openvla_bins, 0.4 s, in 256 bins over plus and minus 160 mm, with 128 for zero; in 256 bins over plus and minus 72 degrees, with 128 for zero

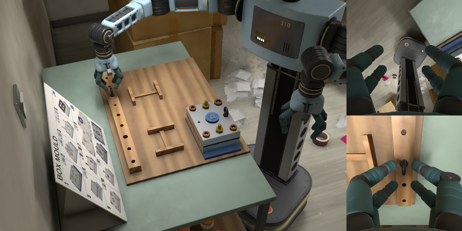R -244 -121 1515, 4 73 68, -95 23 -20, 20, tips 19 -18 131, 19 18 131, -19 19 131, -19 -18 131. L 357 35 1104, 4 73 69, -94 -21 27, 61, tips 19 39 131, 19 -39 131, -19 -38 131, -19 38 131. Base. Camera 1037, -4 -73 -68

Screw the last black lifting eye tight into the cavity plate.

129 142 141 128 128 128 46 128 128 128 128 128 128 128 128 128 128 128 128 128 128 128 128 128 128 140 128 128 128 128 128 128 128 128 128 128 128 128 128 128 128
